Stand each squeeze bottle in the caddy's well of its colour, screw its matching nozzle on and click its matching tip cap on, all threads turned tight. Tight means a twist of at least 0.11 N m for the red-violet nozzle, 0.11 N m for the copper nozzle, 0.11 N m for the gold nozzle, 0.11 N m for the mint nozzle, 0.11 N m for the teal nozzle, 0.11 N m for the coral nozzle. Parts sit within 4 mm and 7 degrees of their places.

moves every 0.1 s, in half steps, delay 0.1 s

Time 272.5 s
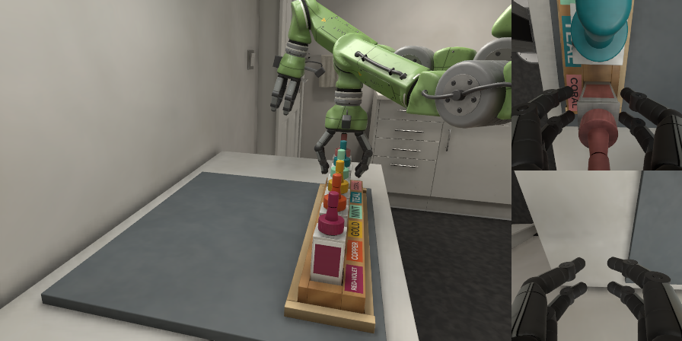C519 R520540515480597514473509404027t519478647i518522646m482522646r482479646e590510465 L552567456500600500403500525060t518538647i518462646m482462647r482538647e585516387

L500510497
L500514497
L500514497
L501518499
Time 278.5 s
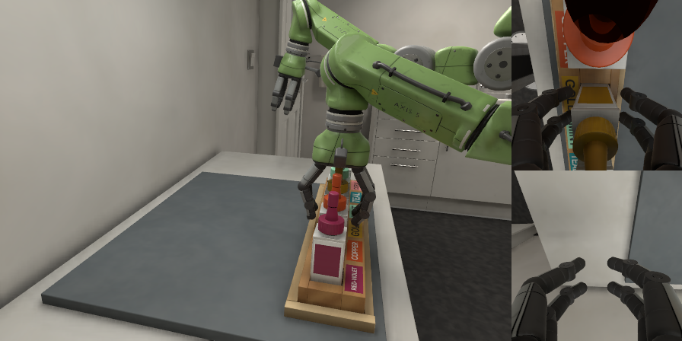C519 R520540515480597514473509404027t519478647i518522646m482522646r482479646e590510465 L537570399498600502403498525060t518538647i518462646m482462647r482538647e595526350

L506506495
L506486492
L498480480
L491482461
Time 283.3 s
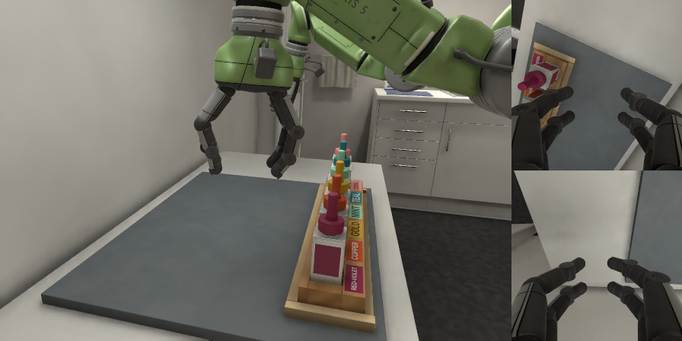C519 R519540515480597514473509404027t519478647i518522646m482522646r482479646e590511465 L496534360492600499402492483060t518538647i518462646m482462647r482538647e572507347

L423418427505454514500
L431424411505454514500
L440440403505454512500
Re501490499 L450468402507454513500
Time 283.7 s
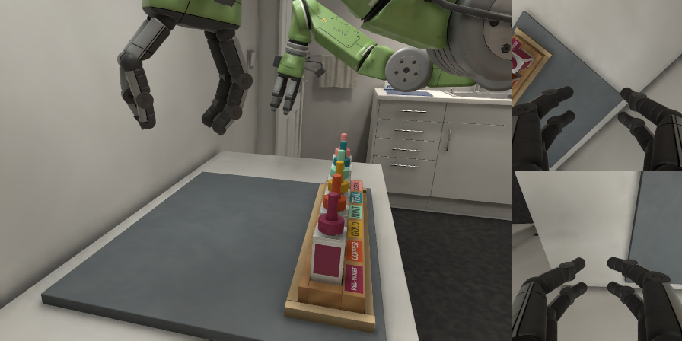C519 R520540515480597514473509404027t519478647i518522646m482522646r482479646e590511465 L480518344483599499414485451060t518538647i518462646m482462647r482538647e558496343

L461502411507456513500
L474548431507462510500
L486582453505472509500
L494598476503484506500
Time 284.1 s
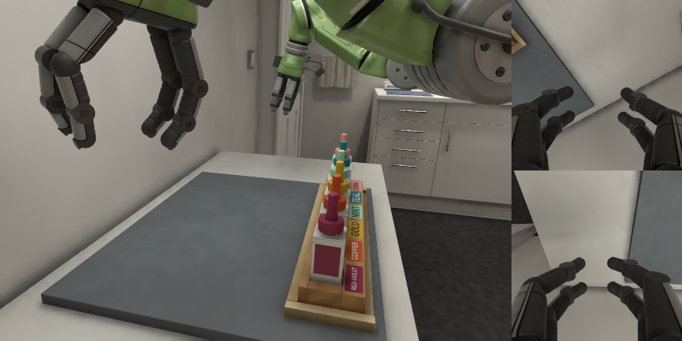C519 R520540515480597514473509404027t519478647i518522646m482522646r482479646e590509465 L471524327477597498434483427060t518538647i518462646m482462647r482538647e550506334

L500592492501492504500
L503568500
L503542500
L503518500
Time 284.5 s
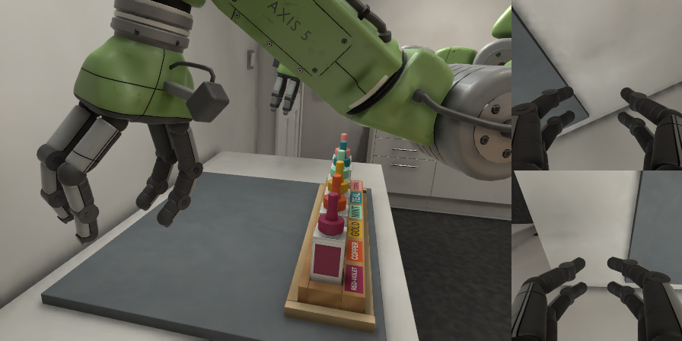C519 R519540515480597514473509404027t519478647i518522646m482522646r482479646e590509465 L471539326475597498437482424060t518538647i518462646m482462647r482538647e552517334

hold
hold
hold
hold
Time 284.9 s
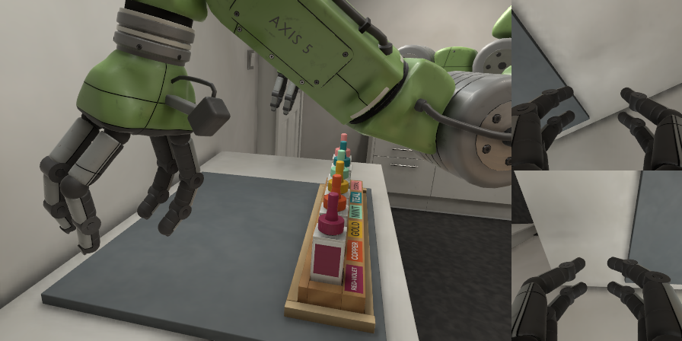C519 R520540515480597514473509404027t519478647i518522646m482522646r482479646e590509465 L471540326475597498437482424060t518538647i518462646m482462647r482538647e553518334

hold
L503498500
hold
hold
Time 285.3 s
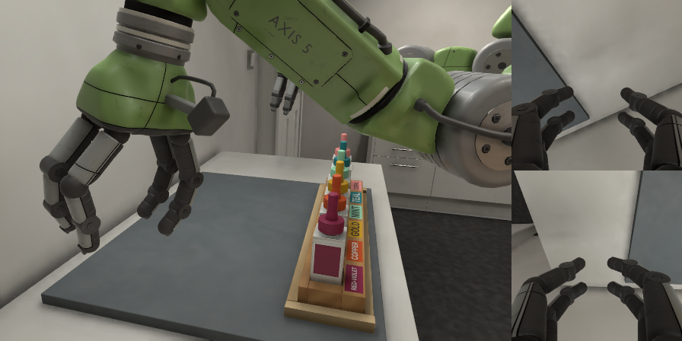C519 R519540515480597514473509404027t519478647i518522646m482522646r482479646e590509465 L471540326475597498437482424060t518538647i518462646m482462647r482538647e553518334

hold
hold
hold
hold
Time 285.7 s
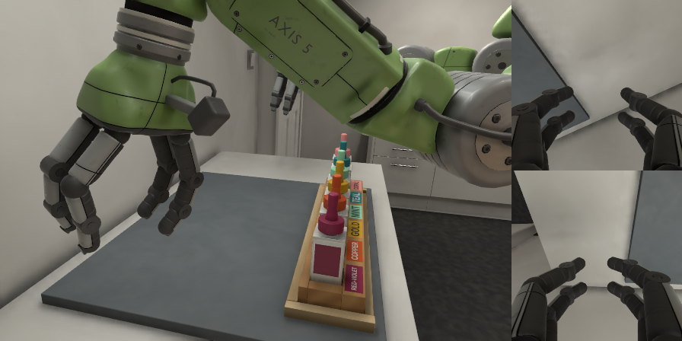C519 R519540515480597514473509404027t519478647i518522646m482522646r482479646e590509465 L471540326475597498437482424060t518538647i518462646m482462647r482538647e553518334

done
